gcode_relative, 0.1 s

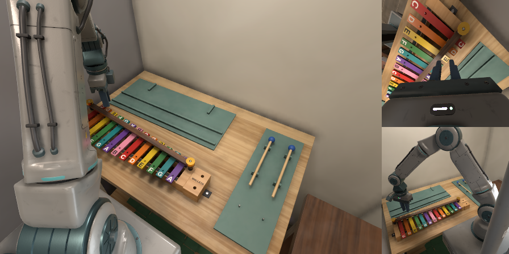R 410 352 932, -6 0 -100, 74 67 -5, 20. Camera 67 -213 1436, 58 36 -73, 53 -85 1

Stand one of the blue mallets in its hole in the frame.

G91 G1 X4.3 Y-25.9 Z-0.1 A-0.7 B1.8 C-5.1 S19.7
